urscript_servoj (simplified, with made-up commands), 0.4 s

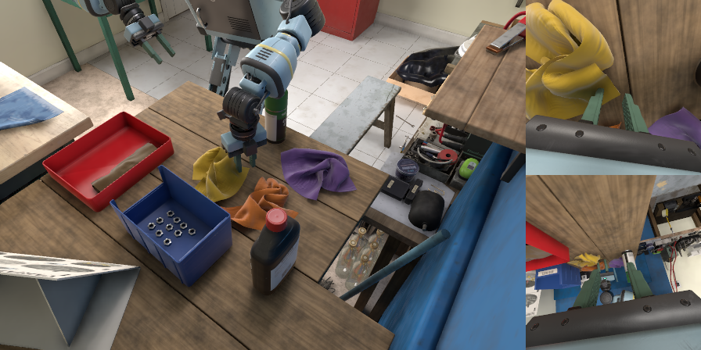R joints 107 45 -85 124 -102 41 6, 447 -10 171, 20 76 -62, -97 25 0, 43. L joints 120 31 -121 51 112 -69 -114, 652 355 23, 0 0 -100, -78 62 -1, 32. Torso joints 402. Base. Camera 1253 670 750, -60 -26 -75, -39 92 -1
right: servoj([1.8618, 0.7782, -1.4754, 2.1690, -1.7760, 0.7175, 0.1022])
right: rq_move(155)
left: servoj([2.0905, 0.5435, -2.1199, 0.8814, 1.9588, -1.1970, -1.9886])
left: rq_move(181)
set_torso([0.402])
set_base([0.000, 0.000, 0.0000])

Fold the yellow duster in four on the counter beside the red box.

left: servoj([2.0764, 0.5399, -2.1159, 0.8699, 1.9566, -1.1896, -1.9850])
set_base([0.000, 0.000, 0.0001])
